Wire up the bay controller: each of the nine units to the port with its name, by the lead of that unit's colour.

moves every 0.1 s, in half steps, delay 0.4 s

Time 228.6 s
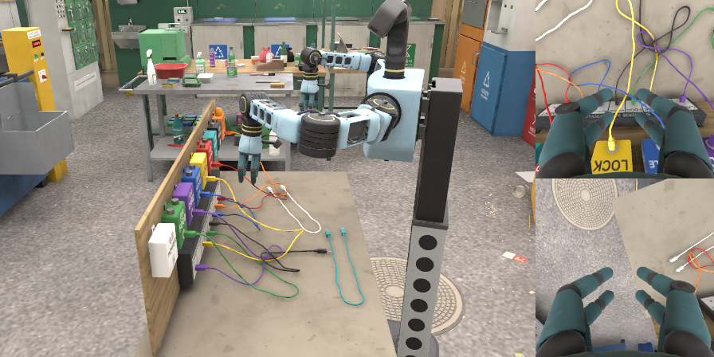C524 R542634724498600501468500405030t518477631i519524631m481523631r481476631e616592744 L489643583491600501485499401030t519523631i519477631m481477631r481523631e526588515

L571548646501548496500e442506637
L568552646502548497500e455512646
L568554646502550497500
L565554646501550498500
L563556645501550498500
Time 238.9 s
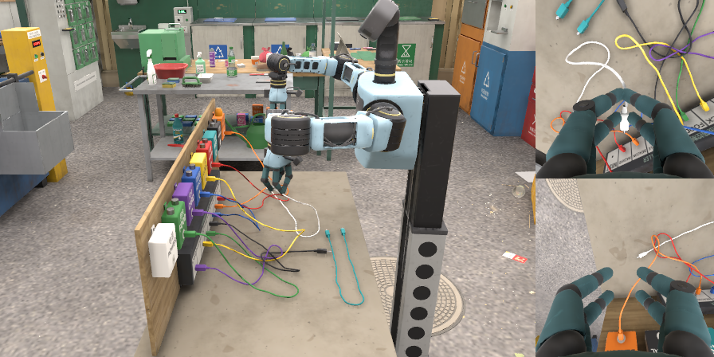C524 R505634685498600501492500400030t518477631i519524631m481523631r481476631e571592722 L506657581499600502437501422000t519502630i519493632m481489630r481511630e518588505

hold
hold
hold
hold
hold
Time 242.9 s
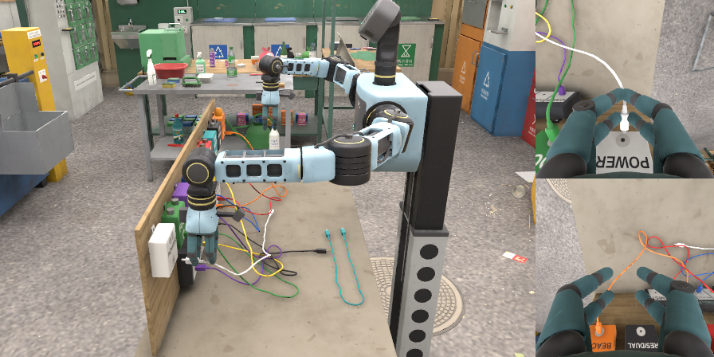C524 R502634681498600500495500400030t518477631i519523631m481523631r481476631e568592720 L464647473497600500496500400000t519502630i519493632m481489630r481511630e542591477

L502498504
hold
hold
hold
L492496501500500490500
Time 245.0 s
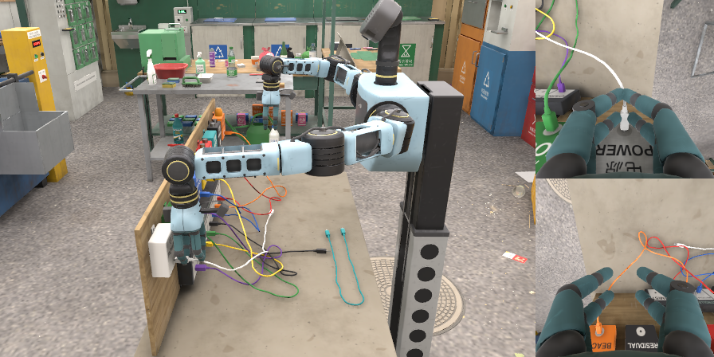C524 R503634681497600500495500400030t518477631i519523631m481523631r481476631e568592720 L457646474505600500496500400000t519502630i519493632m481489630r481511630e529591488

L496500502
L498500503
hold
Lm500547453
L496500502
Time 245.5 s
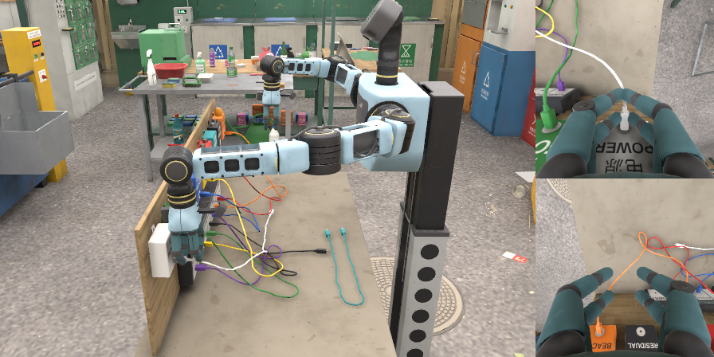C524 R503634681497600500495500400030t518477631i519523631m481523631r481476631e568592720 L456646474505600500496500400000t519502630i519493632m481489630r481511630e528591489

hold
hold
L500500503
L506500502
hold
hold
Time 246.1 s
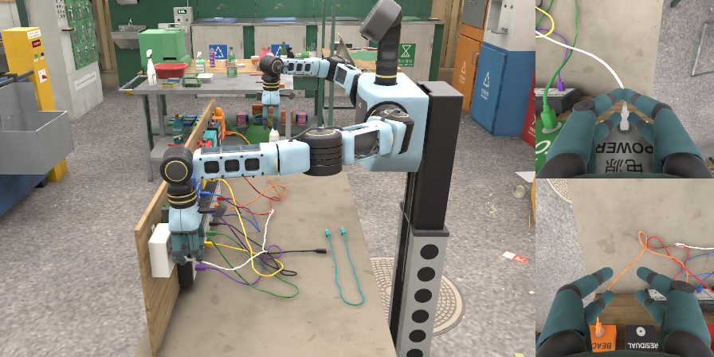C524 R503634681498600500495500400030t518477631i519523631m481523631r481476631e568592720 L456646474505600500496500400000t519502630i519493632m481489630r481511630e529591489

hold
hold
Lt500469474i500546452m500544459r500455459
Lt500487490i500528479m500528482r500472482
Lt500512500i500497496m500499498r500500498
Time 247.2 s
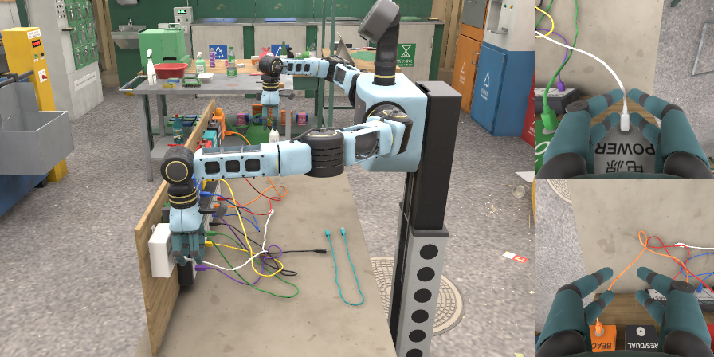C524 R502634681498600500495500400030t518477631i519523631m481523631r481476631e568592720 L457646474505600500496500400020t519520631i519483630m481481631r481519631e530590487

hold
L504496501
L507492500
L515486504
L526478509
L544472525
L564472548
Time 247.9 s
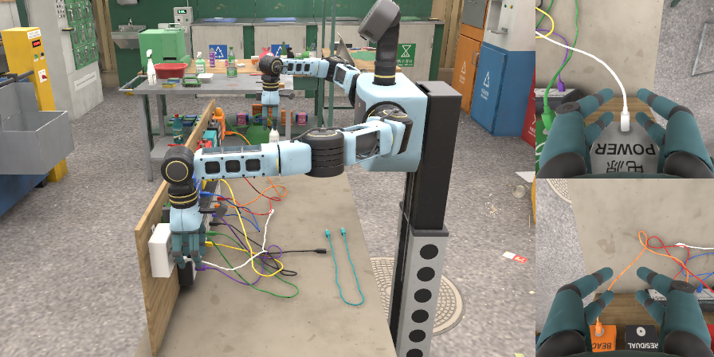C524 R502634681498600500495500400030t518477631i519523631m481523631r481476631e568592720 L457646474505600500496500400030t519523631i519477631m481476631r481523631e531590487

L580476577500502500500e569490452
L590484603501506498500
L592492621501512498500
L583498635501524498500
L570502643503536500500
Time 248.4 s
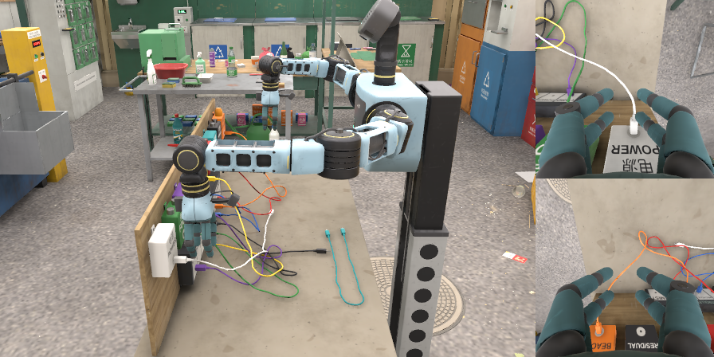C524 R502634681498600500495500400030t518477631i519523631m481523631r481476631e568592720 L466641482504600499496499400030t519523631i519477631m481477631r481523631e541588478

L557506648503546500500
L549510652503554500500e464490521
L543514652503558500500e454484528
L542516654503560500500
L540516653504560501500
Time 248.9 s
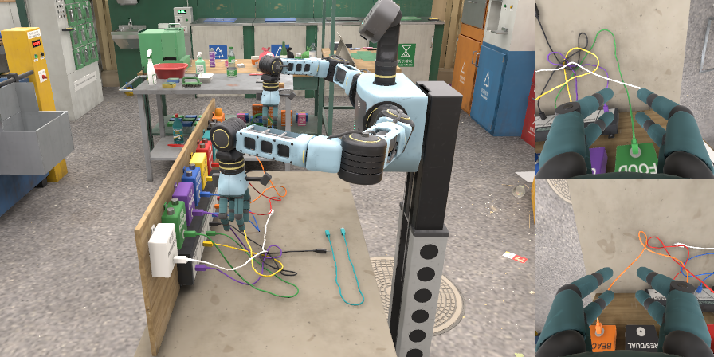C524 R502634681498600500495500400030t518477631i519523631m481523631r481476631e568592720 L482640510503600498477499403030t519523631i519477631m481477631r481523631e548589474

L541516656504560501500
L539518654504560501500
L538522656504562501500e419492584
L536526655504562501500e421496596
L535536649504560501500e426500605
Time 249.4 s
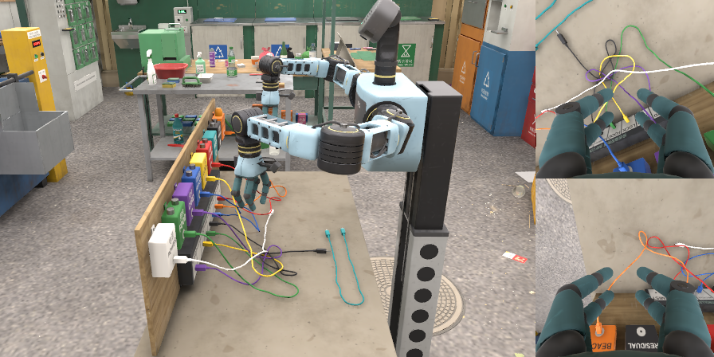C524 R502634681498600500495500400030t518477631i519523631m481523631r481476631e568592720 L491644546501600497434499425030t519523631i519477631m481477631r481523631e535586483

L533554640506560499500
L527574628506560499500
L519594614506560502500
L513604612506560502500
L509608614506560502500
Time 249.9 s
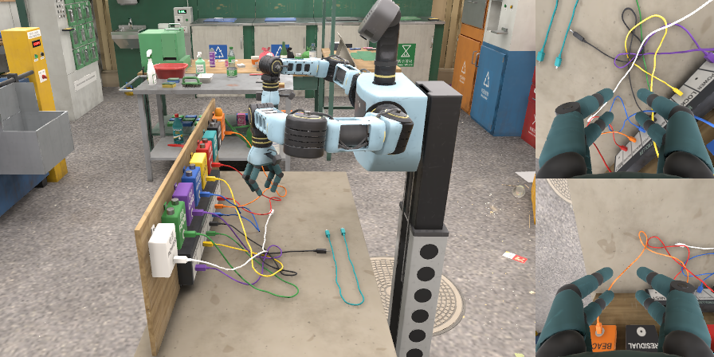C524 R502635681498600500495500400030t518477631i519523631m481523631r481476631e568592720 L497651575500600498410500457030t519523631i519477631m481477631r481523631e519585503

L505606616504558501500
L503602612504554501500
L504592595504544501500
L504582568506530502500
L503564540503518502500
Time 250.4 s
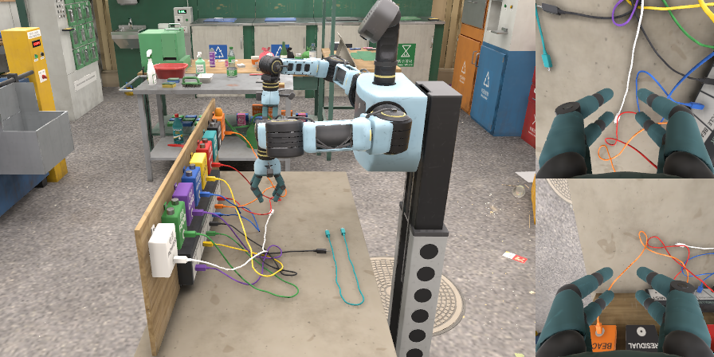C524 R502635681498600500495500400030t518477631i519523631m481523631r481476631e568592720 L499674603501600500400501503030t519523631i519477631m481477631r481523631e510597527

L502542517503508502500
L504522505
L502508501
hold
hold
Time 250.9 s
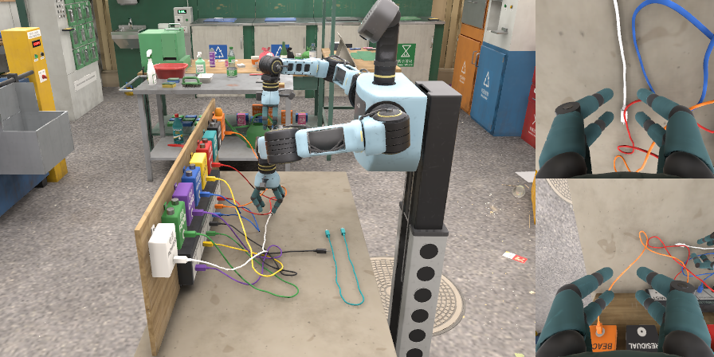C524 R502635681498600500495500400030t518477631i519523631m481523631r481476631e568592720 L500689614501600501402501521030t519523631i519477631m481477631r481523631e511607542

hold
hold
hold
hold
L502500497
L502500494
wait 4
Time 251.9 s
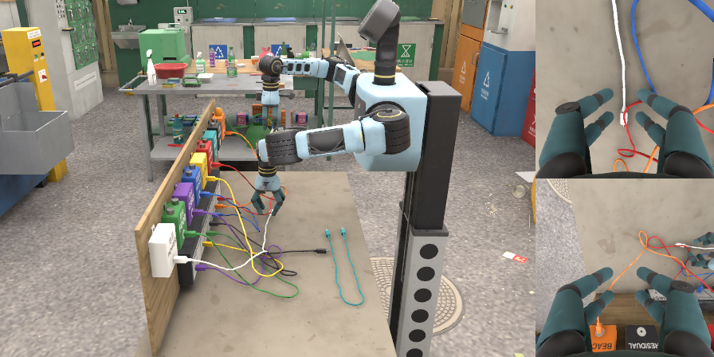C524 R502635681498600500495500400030t518477631i519523631m481523631r481476631e568592720 L500690615501600502402500521030t519523631i519477631m481477631r481523631e511608543

L500500480500502500500
L500502460500504500500
L500510447
L501520448
L502528467
L502532487
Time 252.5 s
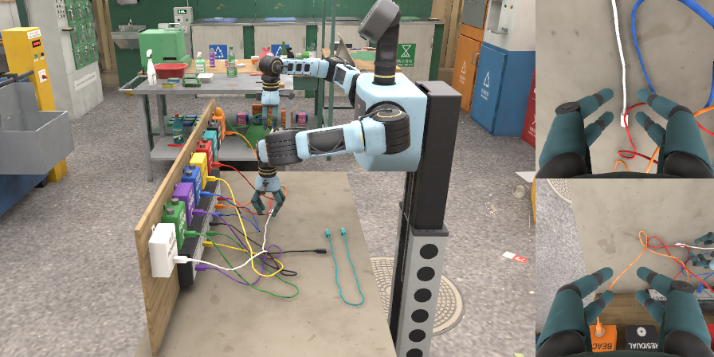C524 R502635681498600500495500400030t518477631i519523631m481523631r481476631e568592720 L499690611500600502403500523030t519523631i519477631m481477631r481523631e511607540

L504524511
L507516530
L505508546
L505504556
L504502558
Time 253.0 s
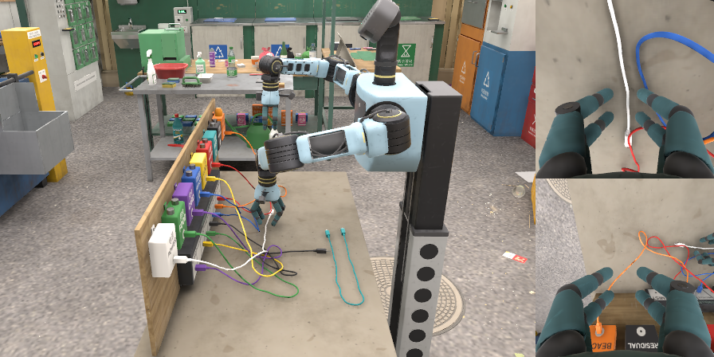C524 R502635681498600500495500400030t518477631i519523631m481523631r481476631e568592720 L499696606501600502403500523030t519523631i519477631m481477631r481523631e511610536

L505500554
L507500538
L508500523
hold
L503498502
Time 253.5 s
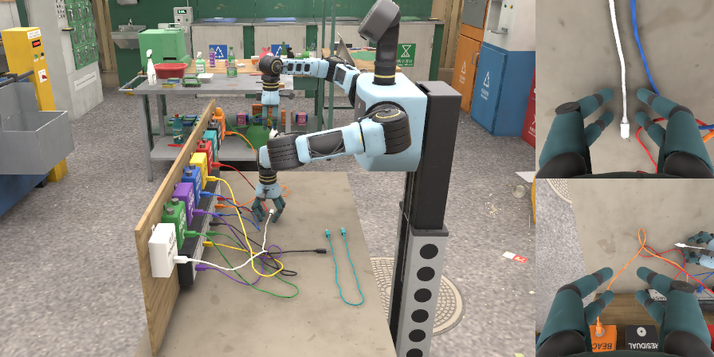C524 R502635681498600500495500400030t518477631i519523631m481523631r481476631e568592720 L500697618501600501403501523030t519523631i519477631m481477631r481523631e513612547

hold
hold
hold
hold
hold
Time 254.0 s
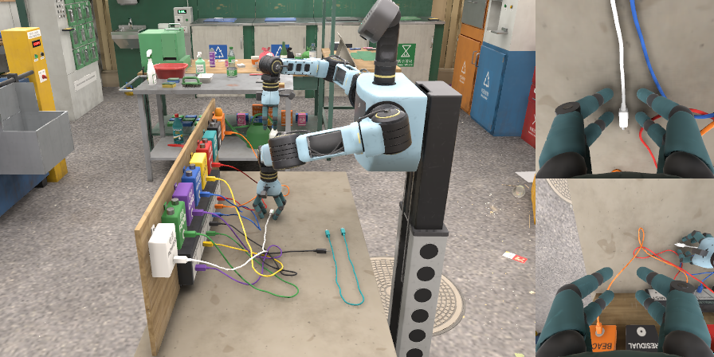C524 R502635681498600500495500400030t518477631i519523631m481523631r481476631e568592720 L501697621501600502403500523030t519523631i519477631m481477631r481523631e514613550

L503500492t500496500i500505500m500505500r500495500
L503500490500498500500
L503500490t500496500i500505500m500505500r500495500
Lt500496500i500505500m500505500r500495500
Lt500496500i500505500m500505500r500495500
Lt500496500i500505500m500505500r500495500
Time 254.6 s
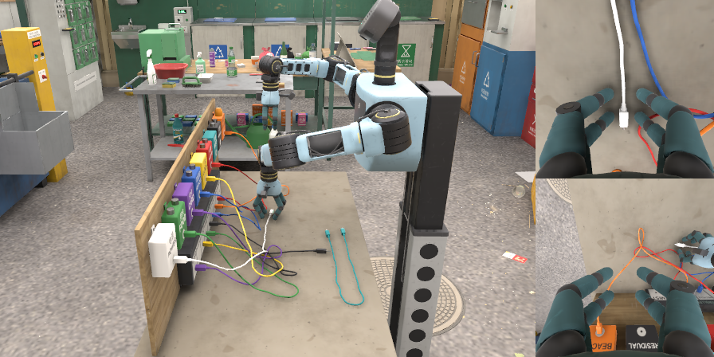C524 R502635681498600500495500400030t518477631i519523631m481523631r481476631e568592720 L501697620501600502403500523024t519521631i519480631m481480631r481520631e514613549

Lt500496500i500505500m500505500r500495500
Lt500496500i500505500m500505500r500495500
Lt500496500i500505500m500500499r500499500
Lt500496500i500505500m500500499
Lt500496500i500505500
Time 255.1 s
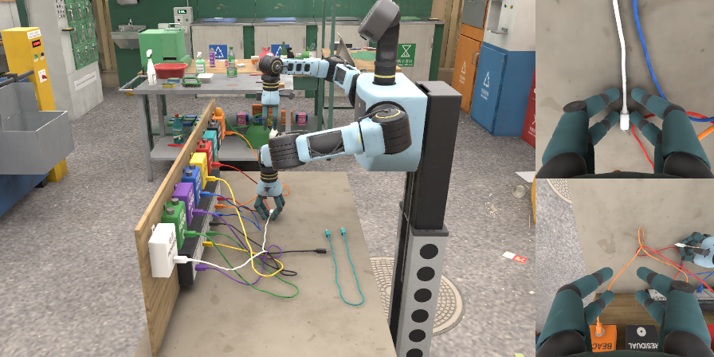C524 R502635681498600500495500400030t518477631i519523631m481523631r481476631e568592720 L501697620501600502402500522012t519515631i519487631m481486631r481514631e513613549

Lt500496500i500505500
Lt500495500i500505500m500499500
Lt500494499i500506499
L501502498t500497499i500503499r500498499
Lt500483491i500525485m500523489r500475487
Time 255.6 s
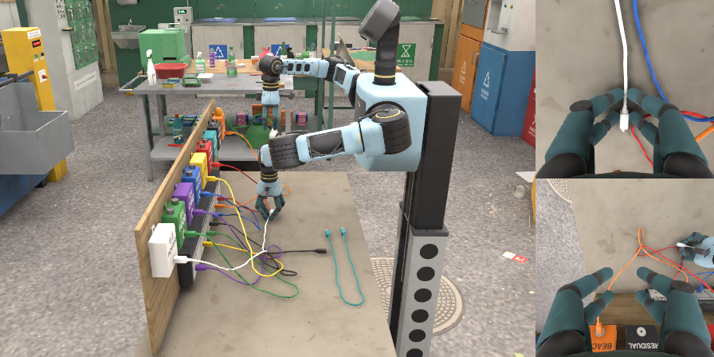C524 R502635681498600500495500400030t518477631i519523631m481523631r481476631e568592720 L501697620501600502402500522002t519510631i519492632m481486631r481513632e513613549

Lt500470480i500542465m500542471r500458469
Lt500462468i500549445m500549453r500452451
L501494498t500463469i500549446
L501486498t500465471i500546448m500547454r500453452
L501472498i500546449
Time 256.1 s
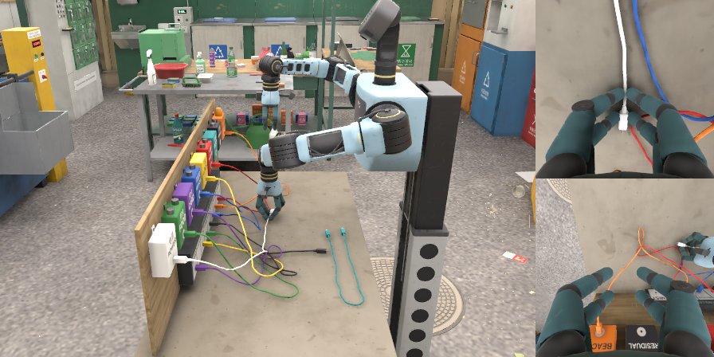C524 R502635681498600500495500400030t518477631i519523631m481523631r481476631e568592720 L501697620501600501402500522000t519508631i519493632m481487630r481510630e513613549

L504462498
L502458497
L502460497
L501470498
L501480498
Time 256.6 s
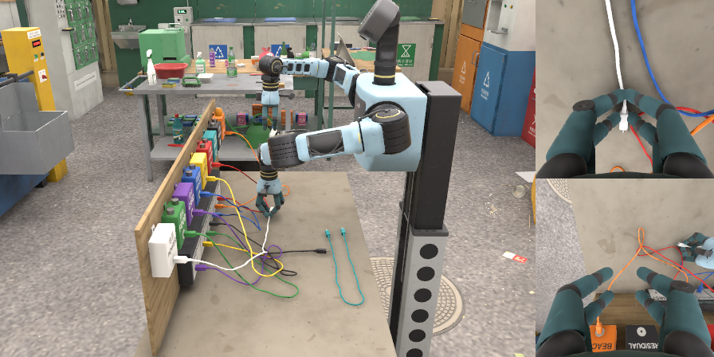C524 R502635681498600500495500400030t518477631i519523631m481523631r481476631e568592720 L501693620501600502403500522000t518506630i519495630m481488630r481510630e513611548

L501490498
hold
hold
L503490492500494500500e498488496
L504478485500488500500
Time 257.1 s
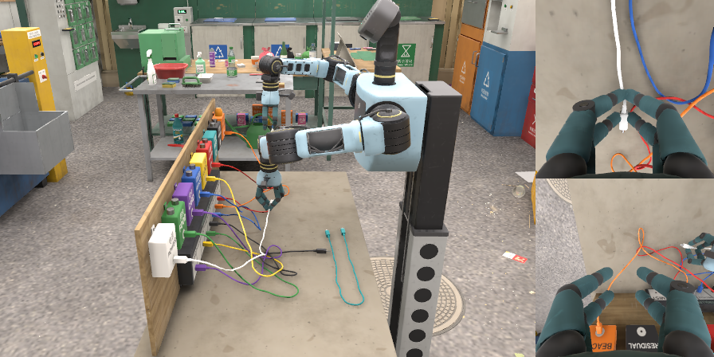C524 R502635681498600500495500400030t518477631i519523631m481523631r481476631e568592720 L501688620501600502402500522000t518506630i519495630m481488630r481510630e512608547

L505452466500472500500
L506426449500458500500
L506400429500440500500
L503384412500428500500
L498382396498422499500
L491390386498418499500
